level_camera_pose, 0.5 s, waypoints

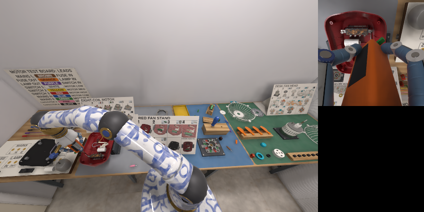R -463 595 261, 0 100 -1, -89 0 46, 41, tips 0 -26 146, 24 13 146, -29 15 146. Base. Head -15 45. Camera 1612, 0 71 71, 100 0 0
R384649315500600499411500546041t500500500i500500500m500500500 B500500500 E500500

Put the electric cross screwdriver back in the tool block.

R385647315500600499411500546026t500518493i475486487m526487489 E501500
